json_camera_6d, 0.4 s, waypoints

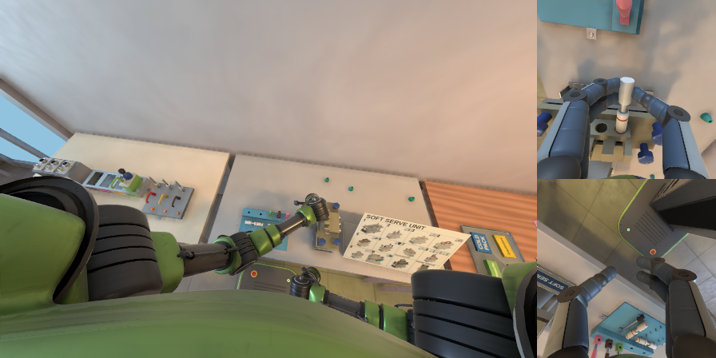R 168 460 827, 0 50 86, -82 50 -29, 26, tips 0 -22 145, 12 21 147, -12 21 146. L 203 173 938, -1 51 86, 14 -85 50, 11, tips 0 14 144, 12 -14 146, -12 -15 145. Base. Camera 1022, 0 -51 -86
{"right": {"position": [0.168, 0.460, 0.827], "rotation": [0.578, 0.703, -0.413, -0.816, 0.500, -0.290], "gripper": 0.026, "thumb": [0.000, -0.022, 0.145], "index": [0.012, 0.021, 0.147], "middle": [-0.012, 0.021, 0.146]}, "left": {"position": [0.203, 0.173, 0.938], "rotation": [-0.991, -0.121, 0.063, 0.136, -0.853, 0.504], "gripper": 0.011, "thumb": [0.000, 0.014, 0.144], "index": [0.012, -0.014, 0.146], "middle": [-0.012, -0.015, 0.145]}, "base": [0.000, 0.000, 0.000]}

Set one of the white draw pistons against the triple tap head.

{"right": {"position": [0.169, 0.461, 0.828], "rotation": [0.578, 0.704, -0.412, -0.816, 0.500, -0.292], "gripper": 0.026, "thumb": [0.000, -0.023, 0.145], "index": [0.012, 0.021, 0.146], "middle": [-0.012, 0.022, 0.146]}, "left": {"position": [0.229, 0.176, 0.934], "rotation": [-0.990, -0.118, 0.072, 0.138, -0.854, 0.502], "gripper": 0.000, "thumb": [0.000, -0.015, 0.128], "index": [0.012, 0.012, 0.133], "middle": [-0.012, 0.010, 0.133]}, "base": [0.000, 0.000, 0.000]}
